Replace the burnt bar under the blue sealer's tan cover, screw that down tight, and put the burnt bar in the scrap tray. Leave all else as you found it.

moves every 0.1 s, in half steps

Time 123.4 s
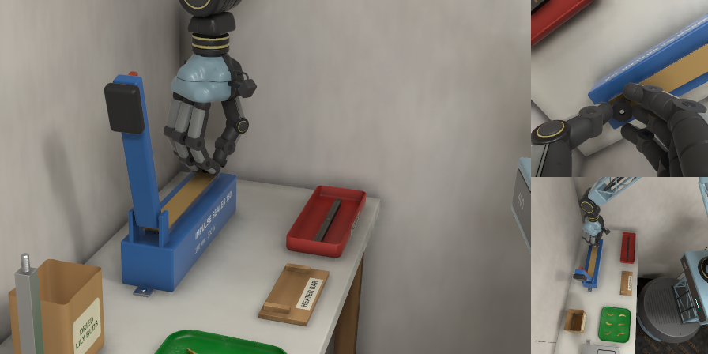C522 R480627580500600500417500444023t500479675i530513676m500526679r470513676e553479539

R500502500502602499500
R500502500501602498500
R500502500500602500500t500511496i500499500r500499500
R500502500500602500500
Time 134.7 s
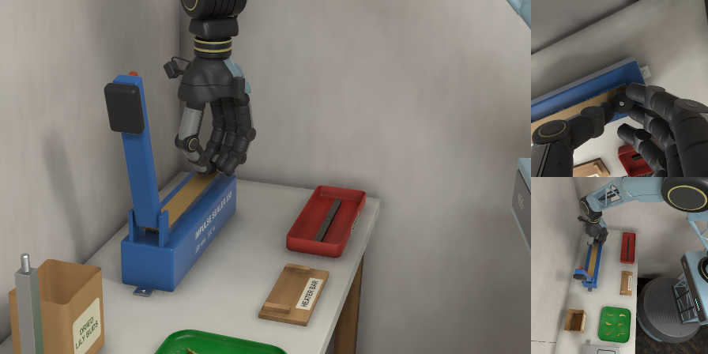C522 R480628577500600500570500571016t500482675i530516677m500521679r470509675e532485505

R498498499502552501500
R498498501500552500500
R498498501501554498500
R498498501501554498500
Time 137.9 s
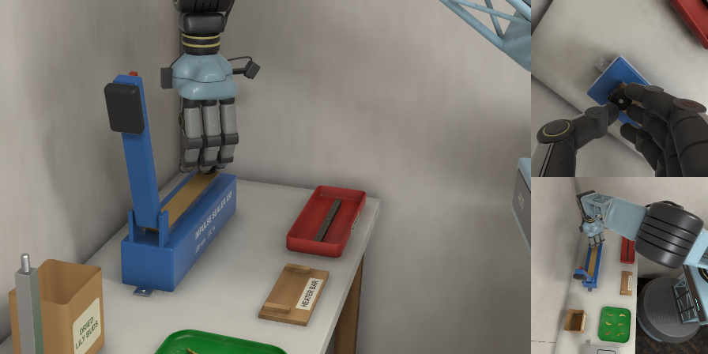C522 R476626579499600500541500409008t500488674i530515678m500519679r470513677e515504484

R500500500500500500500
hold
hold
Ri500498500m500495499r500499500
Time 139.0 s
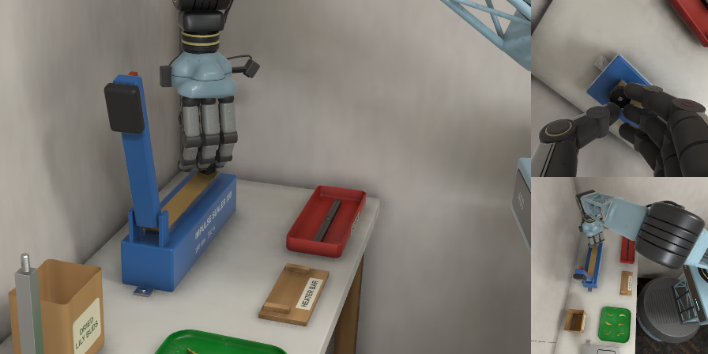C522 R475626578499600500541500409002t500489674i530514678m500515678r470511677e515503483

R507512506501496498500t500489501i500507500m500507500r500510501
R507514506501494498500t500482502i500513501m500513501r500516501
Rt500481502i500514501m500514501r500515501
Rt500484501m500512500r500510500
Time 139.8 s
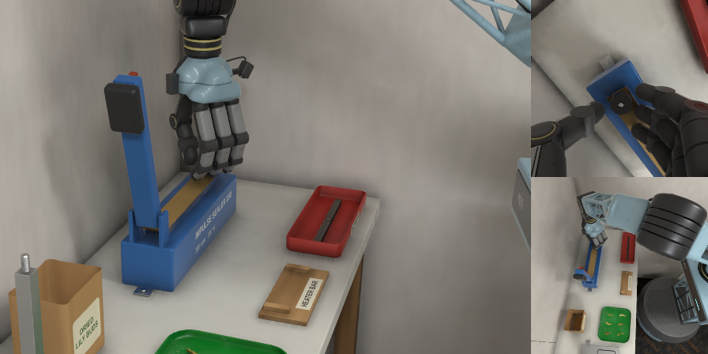C522 R477628578500600500569500428038t500469676i530528678m500530678r470528678e517501486

R506500491500404500500
R508500494500406500500
R507498496500406500500e527470530
R509500496498406499500
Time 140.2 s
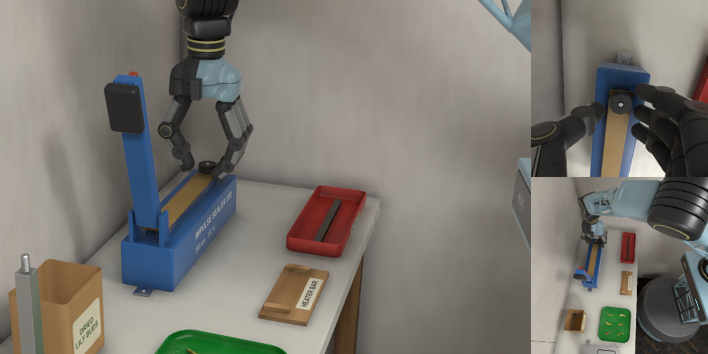C522 R478628577500600500599500489036t500469676i530528678m500529678r470528678e523493493

R509500498498404499500
R510500501500404500500
R510500503500408500500
R506500500500438500500
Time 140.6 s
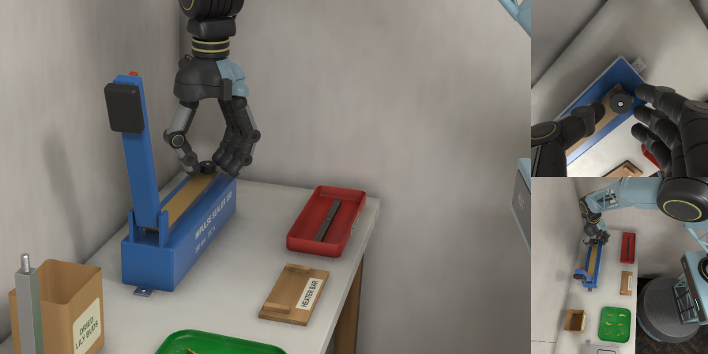C522 R480628577500600500585500552036t500469676i530528678m500529678r470529678e529487501

R502500501500474500500
hold
R498500499500500500500
Rt500501500i500499500m500499500r500499500
Rt500504500i500495500m500495500r500495500
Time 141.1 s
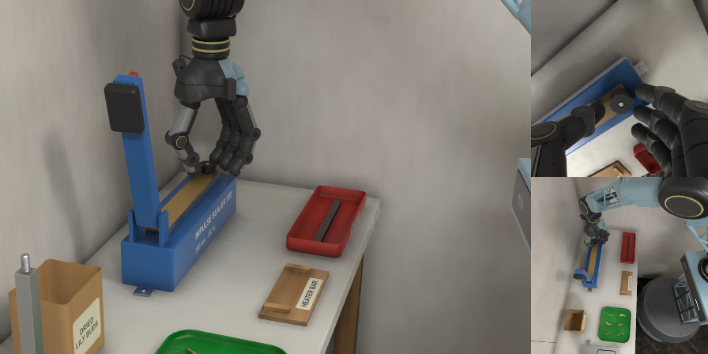C522 R480628577500600500582500557036t500469676i530528678m500528678r470528678e530486502

R496500499500502500500t500508500i500492500m500492500r500492500
Rt500510500i500489500m500490500r500490500
R498500499500502500500t500512500i500488500r500489500
R498500499500502500500t500500499i500500499m500498499r500500499
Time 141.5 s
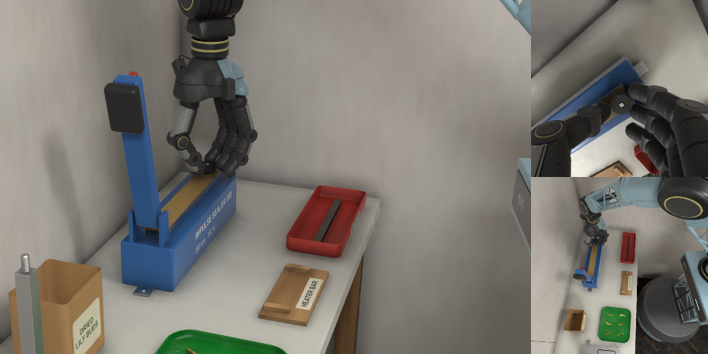C522 R480628577500600500583500556022t500478676i530518678m500523679r470519678e530487502

R498502499500502500500t500503498i500501499m500496498r500501499
R498502499500502500500t500509495i500499498m500492497r500499498
Rt500514493i500494497m500489496r500494497
R498500499500502500500t500513495
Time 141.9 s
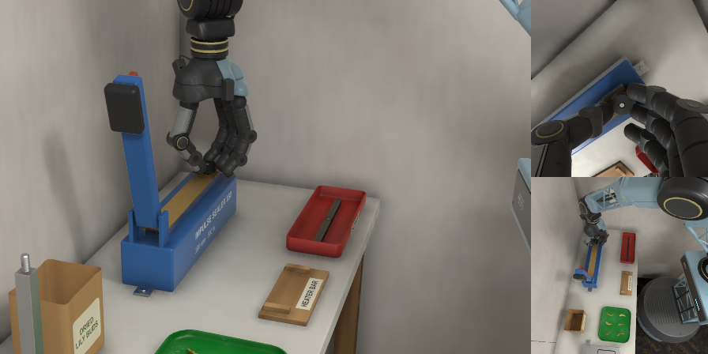C522 R480628577500600500583500555020t500481674i530517677m500524678r470517676e530487502

R500500500500504500500t500513495i500494498m500487496r500494499
R498498499499518502500t500512496m500486496r500497500
R498500501499538502500
R496500501500550500500i500494499m500485496r500499500
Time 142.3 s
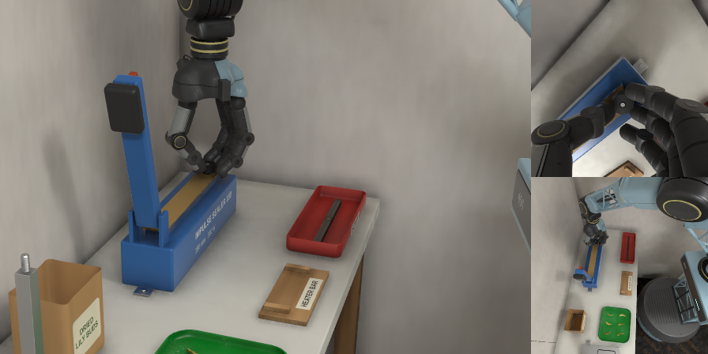C522 R479628577500600500590500543018t500482674i530515676m500523678r470512675e529488500

R496500501500554500500t500510496i500496499m500487496
R496500501500554500500t500511496i500496499m500485496r500499500
R498500501500552500500m500484495
R498502501501542498500
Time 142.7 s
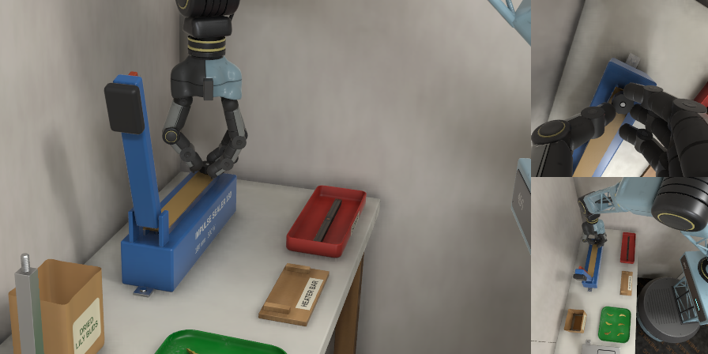C522 R478627577499600500600501507018t500483673i530513676m500524679r470511675e526491496

R500504500501530498500m500483494
R501504498500522500500
R501504498500518500500
R501506498501518498500
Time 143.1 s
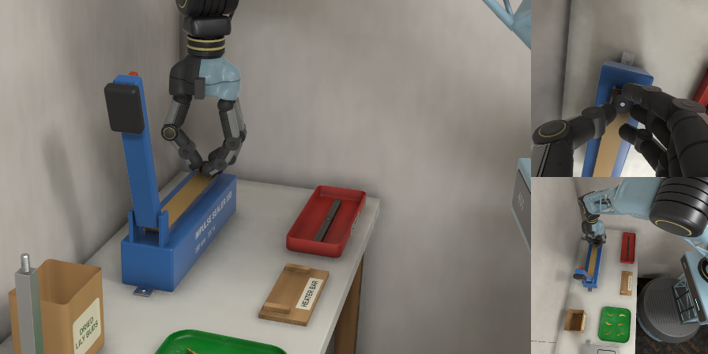C522 R478627577499600500599501489016t500484673i530511675m500524679r470511675e524492494

R500506500501520498500t500508498i500500501m500483495
R500506500498530499500t500504499i500502501m500485495r500502501
R500506500498542499500t500499501i500505502m500487496r500504502
R498508501501540498500t500496502i500506502m500490497r500505502
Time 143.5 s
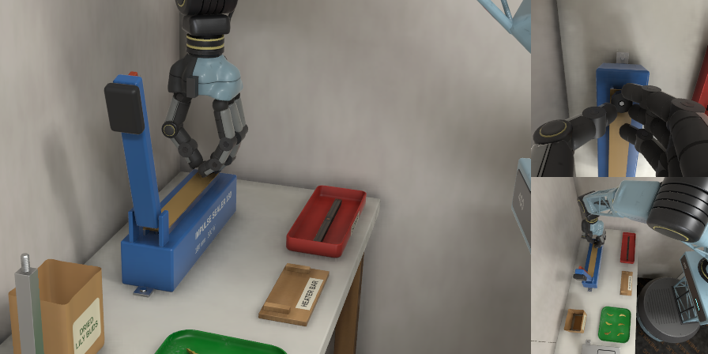C522 R477627577499600500595501468013t500485673i530511676m500522678r470512676e523494492

R498508501501528498500t500498501i500504502m500495499
R498510501500520500500
R499510502498518499500
R499508504498518499500
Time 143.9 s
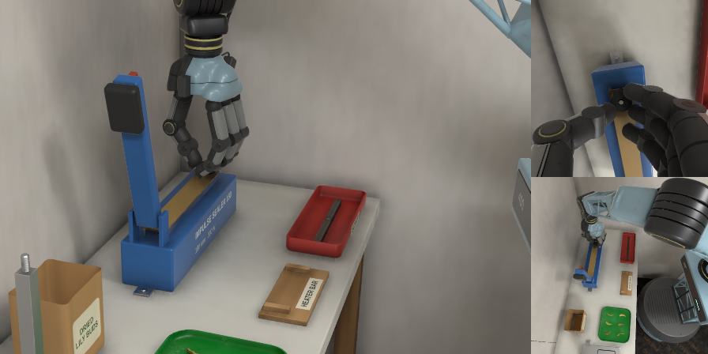C522 R477627577500600500588500452014t500484673i530514677m500521678r470515677e521496490

R499508504500518500500
R501508504500530500500e485518488
R498508506500542500500
R498508506500550500500
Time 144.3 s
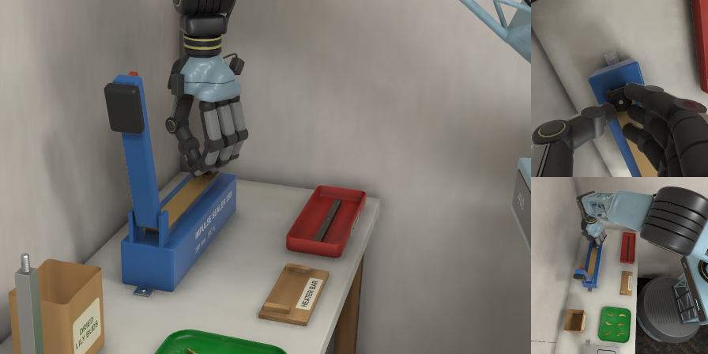C522 R476627578500600500576500435014t500483674i530515677m500521678r470516677e518499487

R500508506500554500500
R500508506500552500500
R500508506500548500500
R502508507500534500500
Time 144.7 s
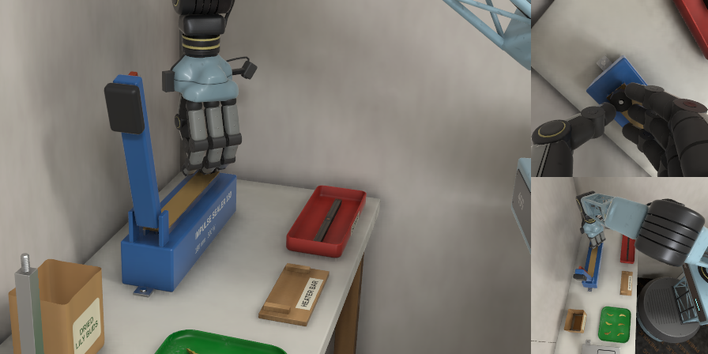C522 R476627579499600500548501412015t500483674i530515677m500521679r470516677e515503484

hold
hold
R500500500
hold
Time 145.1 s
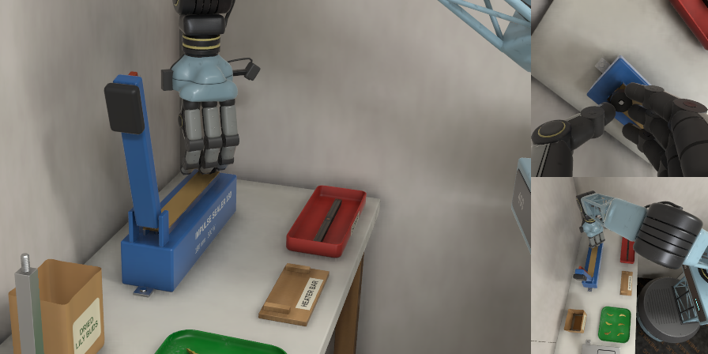C522 R476627579499600500542501409015t500483674i530515677m500521679r470516677e515504484

hold
Rt500501500
Rm500497499
R500500500
hold
Ri500499499m500496499
hold
Rm500497500
R501504502i500499500m500499500
R505508504t500499500i500500501m500501500
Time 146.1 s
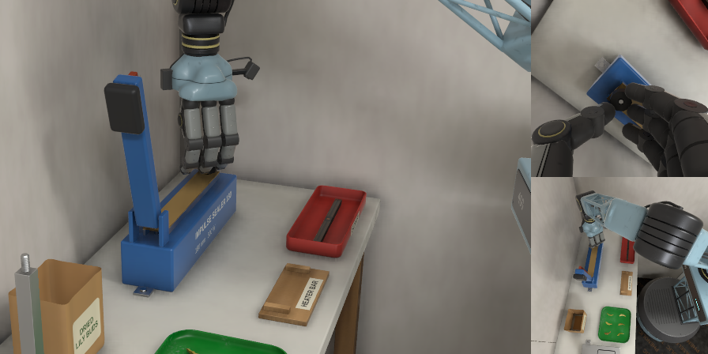C522 R476627579499600500542501409015t500482674i530516677m500520679r470516677e515504484

R505510504i500501501r500501500
Rt500498500i500502500m500501500r500502500
Rm500501500
R502506501499498498500t500497500i500503500m500502500r500503500
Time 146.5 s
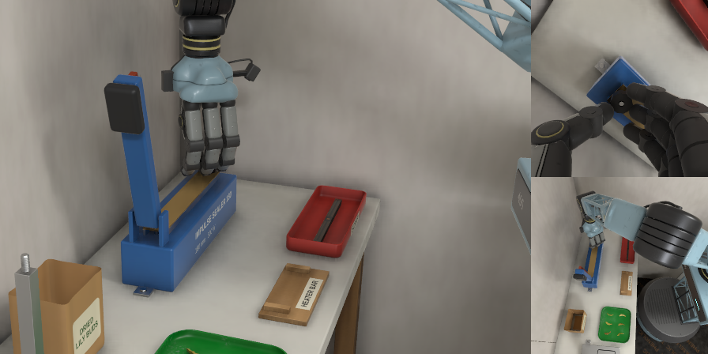C522 R476628579499600500542501409020t500480674i530517677m500523679r470517677e515504484

R502504499497482497500t500493500i500509500m500505499r500507500
R503502497497462497500t500488501i500511500m500508499r500510501
R503500497495442496500t500487501m500508499r500509501
R501500496493430496500t500493502m500503500
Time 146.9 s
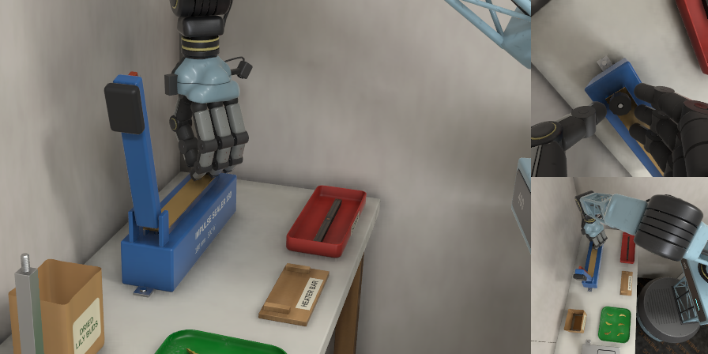C522 R477628578503600498568497427038t500469675i530528677m500531678r470526678e516502487

R501502496493424494500t500498501m500499500
R502502494496422493500
R502500494496430493500i500500501m500498500r500501500
R503500497497442495500t500501500e504494507
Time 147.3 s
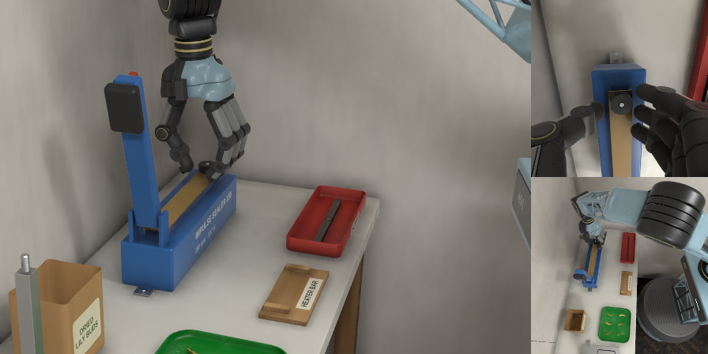C522 R477628577509600497595491471037t500468676i530529678m500529678r470528678e518499492

R502500501499464498500
hold
R501500498501498498500
hold
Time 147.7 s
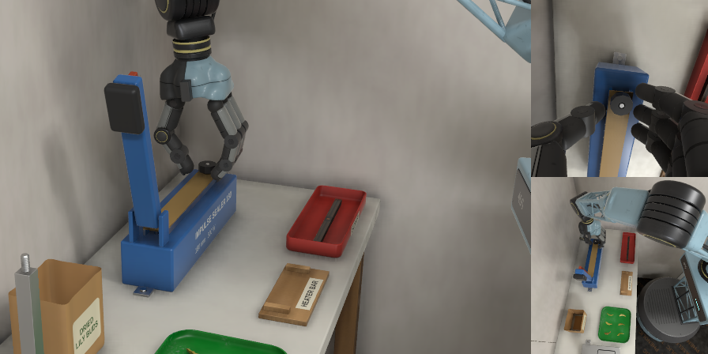C522 R477628577510599498598489482036t500469676i530529678m500529678r470528678e518499492

hold
Rt500501500i500498500r500499500
R499502502499502502500t500505500i500495500m500496500r500496500
Rt500508500i500491500m500492500r500492500
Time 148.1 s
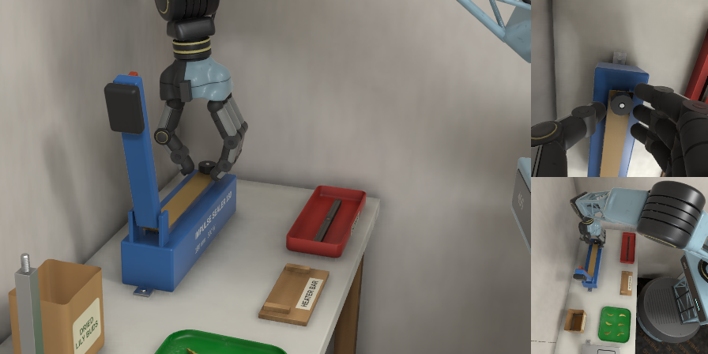C522 R477629577510600498598490481032t500471676i530526678m500527678r470526678e518499492

R500500500500502500500t500511500i500489500m500490500r500490500
Rt500512500i500489500m500489500r500489500
R500500500500502500500t500505500i500494500m500501500r500495500
Rt500499500i500495499r500495500
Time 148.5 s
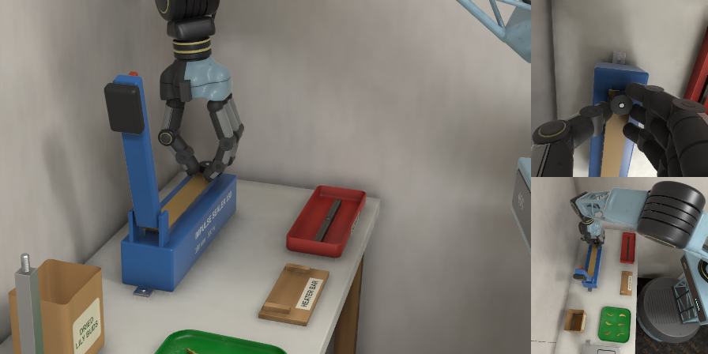C522 R477628577510599498597490480021t500479677i530516679m500524679r470516678e518499492

R499500502500502500500t500505498i500497498m500494498r500499499
R500500500500502500500t500512495i500494497m500489497r500496498
R500500500500506500500t500515495i500494498m500488497r500495498
R499500502500516500500i500494498
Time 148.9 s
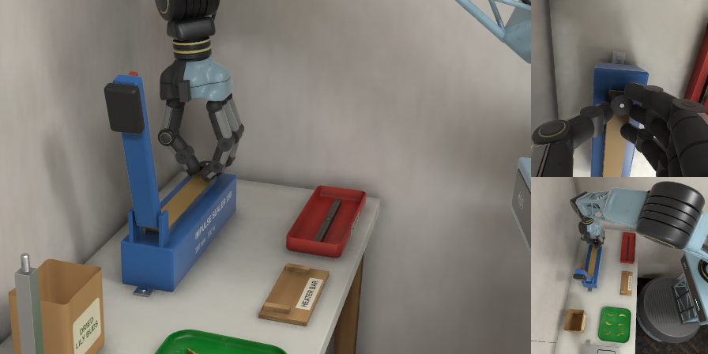C522 R477629577510599497597490477018t500481676i530515678m500523679r470512676e518499492

R499500502500526500500t500513495r500498499
R499500502500532500500t500514494i500493497m500488496r500498499
R499498502500532500500t500515493i500492497m500487496r500498499
R501498502500522500500t500517492m500485495r500498499
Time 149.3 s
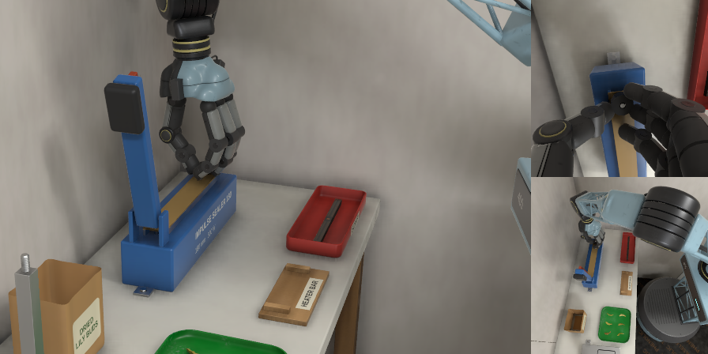C522 R477629578509599496590490458019t500481675i530514677m500523679r470510675e516501492

R500500500500498500500
R501500498500492500500t500517493
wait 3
Rt500515494i500494498m500486496
Rt500507497i500497499m500493498
Rt500499500i500501500m500500501
Rm500501500r500501500
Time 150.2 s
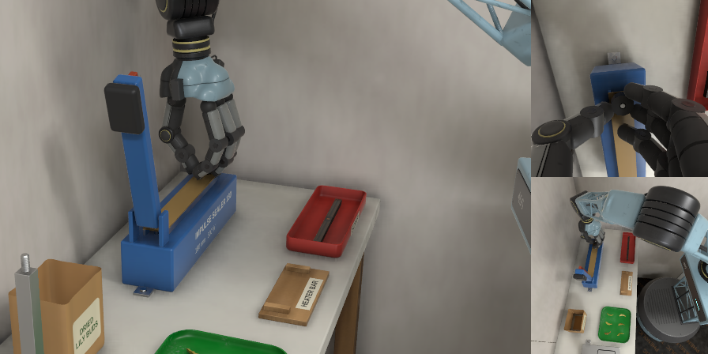C522 R477629578509599496591490460021t500480676i530514678m500525680r470509675e516501492

Ri500501500
R501500498500500500500t500500499i500501500m500501499r500502500
Rt500499500i500503500m500502499r500503500
R501496498500502500500t500494500i500508500m500505499r500508501
R501482498t500489500i500516500m500507499r500514502
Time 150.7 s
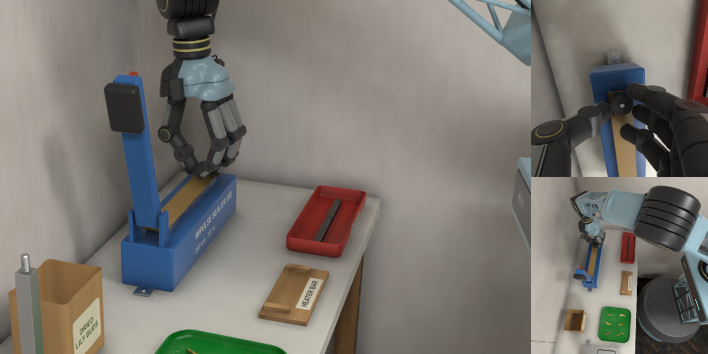C522 R477628578509599496591490460028t500476676i530519678m500528678r470514675e516501492

R500464500t500486500i500520500m500509500r500517503
R500444500t500487500i500515500m500510500r500517502
R502430499501500502500t500488500i500511500m500510500r500516501
R505414495506500510500t500489500i500508500m500511500r500515501
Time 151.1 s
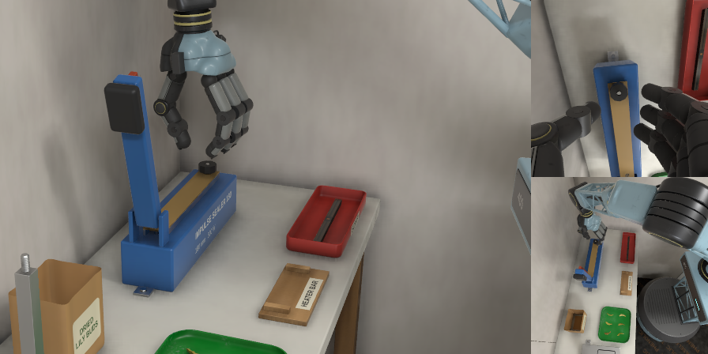C522 R477616577508600497591492460054t500462676i530537678m500539678r470534678e521496490

R512402493510500517500t500489500i500509500m500511500r500513500
R520408489514500525500t500488500i500511500m500512500r500513500
R525424486517500529500t500488500i500512500m500512500r500512500
R525446484518500532500t500488500i500511500m500511500r500512500
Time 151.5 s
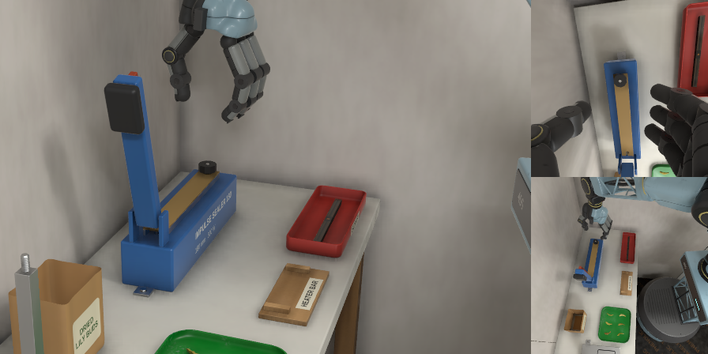C522 R481598575489599507591513460081t500449676i530550678m500553678r470549678e539479483

R525458486518500532500m500507500
R523472485519498530500i500504500m500502500
R525478486519500530500
R523486485519500530500m500498500
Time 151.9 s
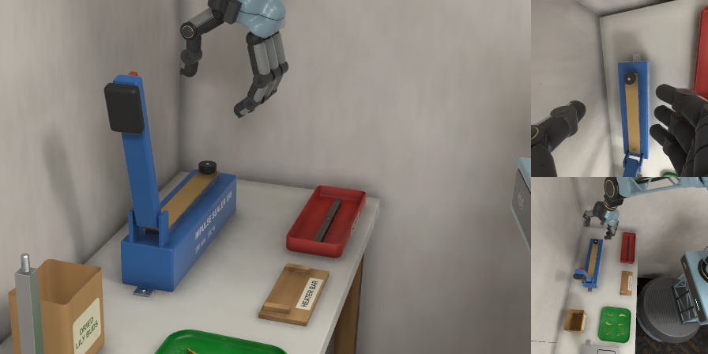C522 R485593572467592520585538464091t500443676i530555678m500557678r470555678e562465481

R522490487517500529500
R517496490515500523500
R514498493510500515500
R505498495506500508500
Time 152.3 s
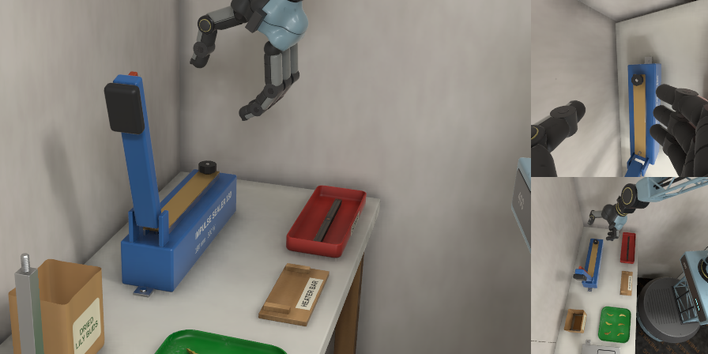C522 R488591571454584528578554468090t500443676i530555678m500556678r470555678e580458488

hold
R500500500
hold
hold
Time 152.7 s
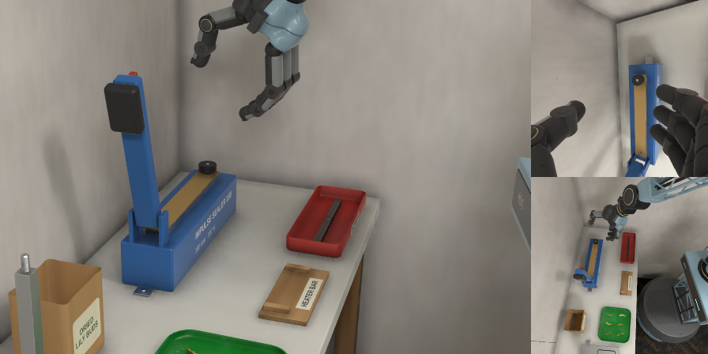C522 R488591571453584529578554468090t500443676i530555678m500556678r470555678e582457489

hold
hold
hold
hold
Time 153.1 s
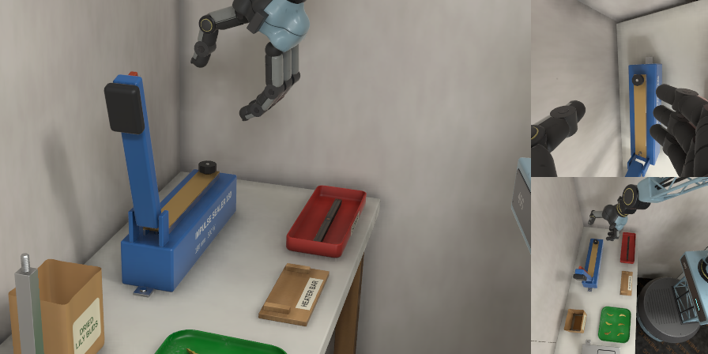C522 R488591571453584529578554468090t500443676i530555678m500556678r470555678e582457489

hold
hold
hold
hold
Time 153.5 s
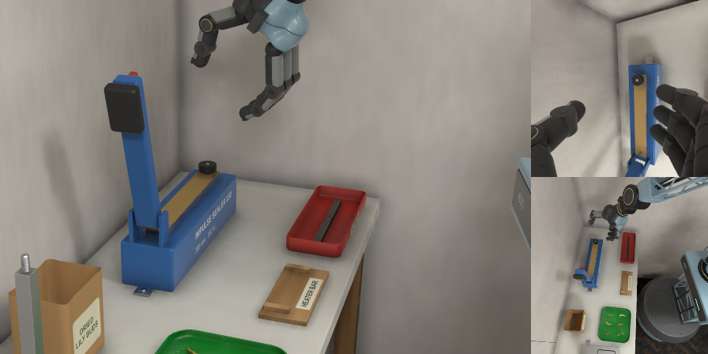C522 R488591571453584529578554468090t500443676i530555678m500556678r470555678e582457489

done
